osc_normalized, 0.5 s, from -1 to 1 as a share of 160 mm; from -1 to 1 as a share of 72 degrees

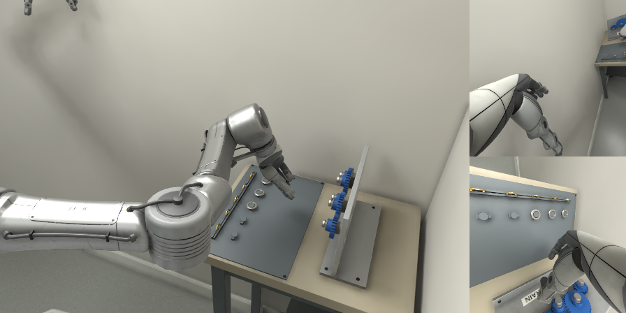R 768 -284 100, 27 -70 -66, 41 70 -58, 26, tips 15 21 122, 17 80 124, 7 47 80, -11 43 71. L 396 405 450, 0 0 -100, -100 0 0, 104, tips 9 10 133, 25 -112 135, 6 -113 135, -11 -113 131. Base. Camera 280 -862 758, 40 71 -58, 87 -49 0

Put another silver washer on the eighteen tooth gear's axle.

[-0.203, 0.467, -0.284, 0.403, 0.095, -0.120, 0.49, 0.000, 0.000, 0.000, 0.000, 0.000, 0.000, 0.000, 0.000, 0.000, 0.000, 0.000, 0.000, 0.000, 0.000, 0.000, 0.000, 0.000, 0.000, -1.00, 0.000, 0.000, 0.000, 0.000, 0.000, 0.000, 0.000, 0.000, 0.000, 0.000, 0.000, 0.000, 0.000, 0.000, 0.000]
